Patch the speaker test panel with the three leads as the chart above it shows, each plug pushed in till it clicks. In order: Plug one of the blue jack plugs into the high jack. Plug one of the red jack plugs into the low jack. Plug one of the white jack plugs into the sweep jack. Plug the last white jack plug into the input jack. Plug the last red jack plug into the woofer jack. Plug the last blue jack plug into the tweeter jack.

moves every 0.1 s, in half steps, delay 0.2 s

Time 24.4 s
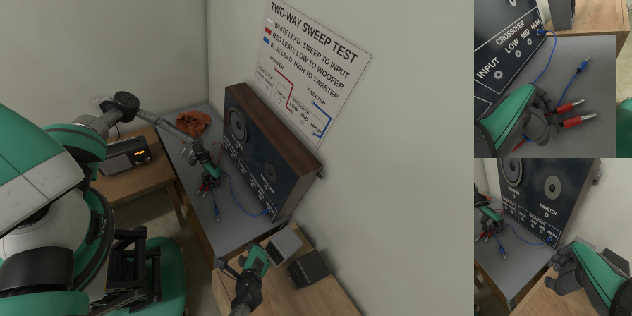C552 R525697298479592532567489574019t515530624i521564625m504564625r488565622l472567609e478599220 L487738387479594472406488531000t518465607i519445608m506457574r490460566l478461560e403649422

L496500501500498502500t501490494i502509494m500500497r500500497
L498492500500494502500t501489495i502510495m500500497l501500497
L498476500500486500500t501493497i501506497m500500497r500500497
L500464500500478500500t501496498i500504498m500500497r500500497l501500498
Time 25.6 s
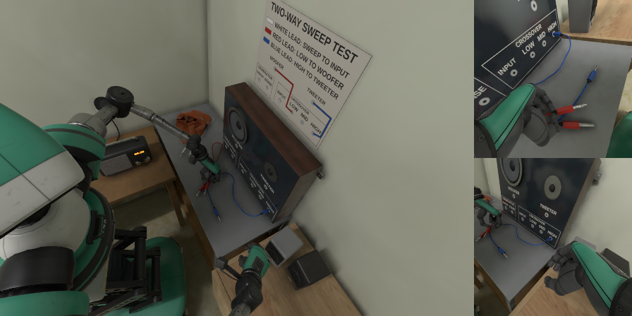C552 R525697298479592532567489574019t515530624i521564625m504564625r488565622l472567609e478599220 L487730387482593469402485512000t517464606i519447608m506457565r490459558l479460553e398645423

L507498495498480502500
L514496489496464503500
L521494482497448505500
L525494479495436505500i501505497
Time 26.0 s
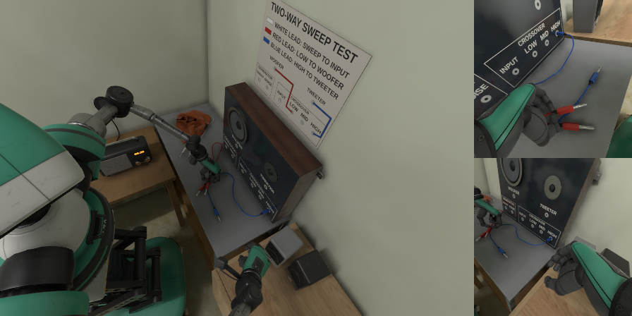C552 R525697298479592532567489574019t515530624i521564625m504564625r488565622l472567609e478599220 L487730387484593468401485505000t517464607i519447608m506456564r490458557l478459552e398645423

L528494476495428505500t501493497i501506497
L528494474495422505500t501492496i501507496
L531492472495418507500t501491495i501508495m500499499r499499499
L531492472493416507500t502490495i502509495
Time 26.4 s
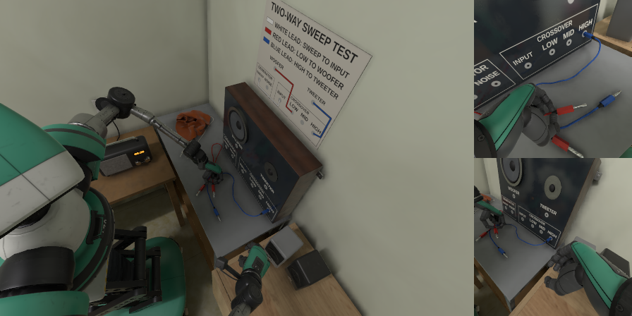C552 R525697298479592532567489574019t515530624i521564625m504564625r488565622l472567609e478599220 L493729382496592460408481465000t517464606i519447608m506456564r490457557l478459551e399646423

L533492469493416507500l500499499
L531494470495416507500
L533494469495416507500
L531494468493418507500
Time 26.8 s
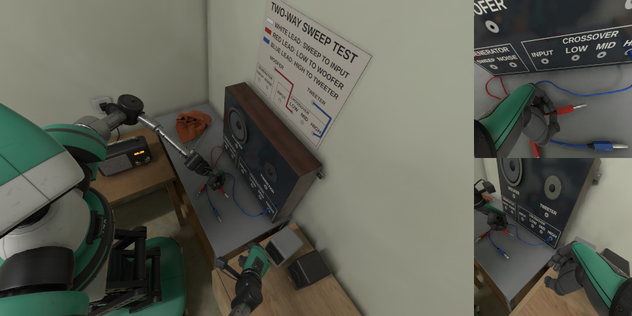C552 R525697298479592532567489574019t515530624i521564625m504564625r488565622l472567609e478599220 L500728377515590460443475422000t517463606i519447608m506455563r490457556l478458551e408652420

L531494468493418507500
L534496473493418507500
L537500479495420507500e578526437
L539504489495430505500
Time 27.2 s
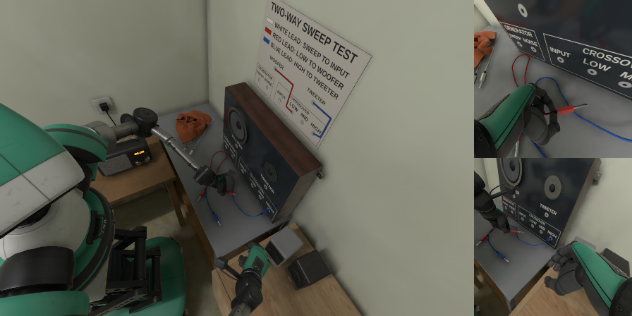C552 R525697298479592532567490574019t515530624i521564625m504564625r488565622l472567609e478599220 L507726371532590470496469405000t517463606i520447608m506455563r489457556l478458551e423661411

L536506499494440503500
L528506507496456501500
L520504508498474500500
L511502506500488500500t501491495
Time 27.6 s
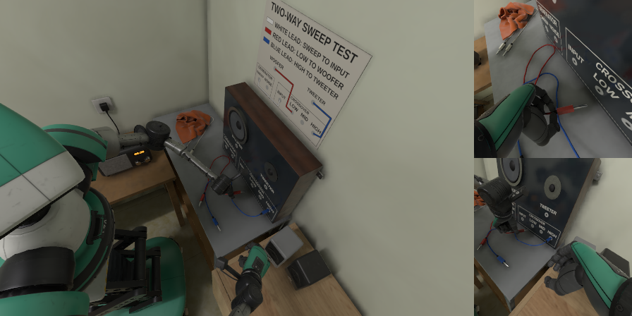C552 R525697298479592532567490574019t515530624i521564625m504564625r488565622l472567609e478599220 L515727369541590485543467416000t517463606i520447608m506455563r489457556l478458551e436666399

L505500503500494500500t501494497i501506497
Lt500495498i500505498
Lt501495498
Lm500501501l501501501
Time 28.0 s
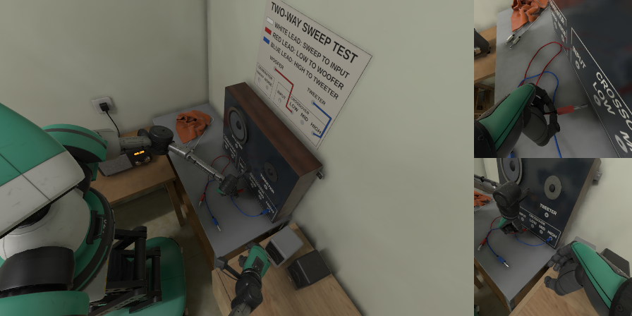C552 R525697298479592532567489574019t515530624i521564625m504564625r488565622l472567609e478599220 L518727371542590490554466423000t517463606i520447608m506455563r489457556l478458551e439667396

Lr500500501
hold
L502496498502496498500
L506494497505490493500
L509492496506486491500e505514485
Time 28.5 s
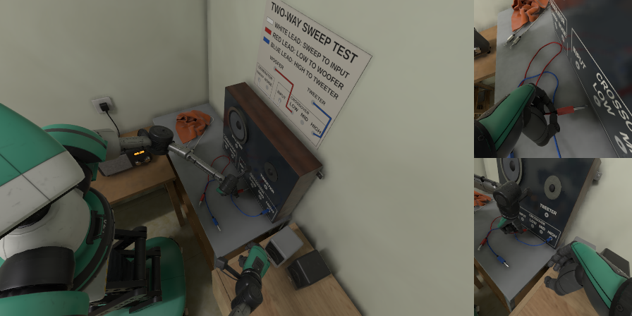C552 R525697298479592532567489574019t515530624i521564625m504564625r488565622l472567609e478599220 L518727371542590490554466423000t517464607i519447609m506456563r490457557l478459551e439667396

L512492500506484491500e501530473
L513494504505488495500e501528475
L514498508
L516500509
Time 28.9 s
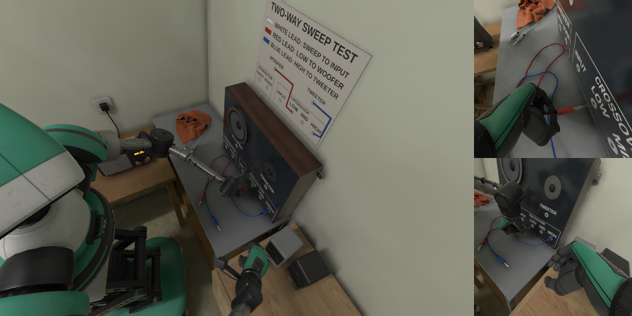C552 R525697298479592532567490574019t515530624i521564625m504564625r488565622l472567609e478599220 L521726371548588498559466427000t517464607i519447609m506456563r490457557l478459552e439671392

L518498507502502498500
L516498507503508495500
L514498508504516491500
L514498510506520489500
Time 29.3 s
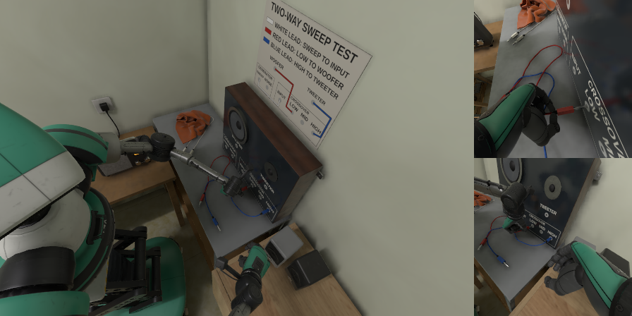C552 R525697298479592532567490574019t515530624i521564625m504564625r488565622l472567609e478599220 L523726372549587499560466427000t517464607i519447609m506456563r490457557l478459552e440671390

L514498510506520489500
L516498511503514493500t501494497i501506497
L521498512t501493496i501507496r500500499
L523500512t502492496i502508495m500499499
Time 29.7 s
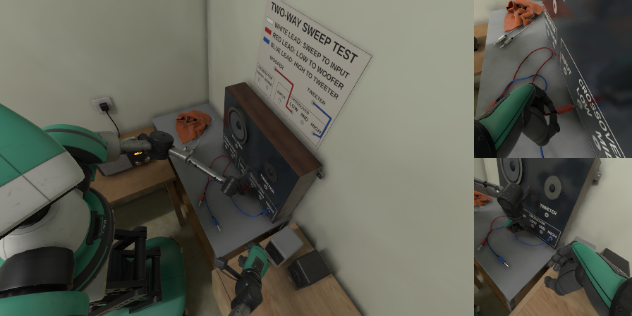C552 R525697298479592532567489574019t515530624i521564625m504564625r488565622l472567609e478599220 L527725374555584496547466419000t517463607i519447609m506456563r490457557l478459552e438670393

L525498512t502491496i502509495l500499499
L525496514t503490495i502510494
L522498510
L516498509
